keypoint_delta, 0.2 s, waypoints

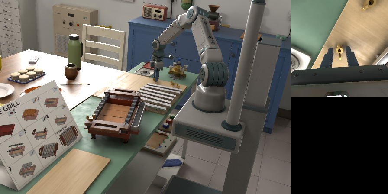R 125 770 1931, 0 100 0, 23 0 -97, 31. Base. Camera 802, 3 43 90, 100 -7 0

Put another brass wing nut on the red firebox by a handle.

R500506500 B500500500
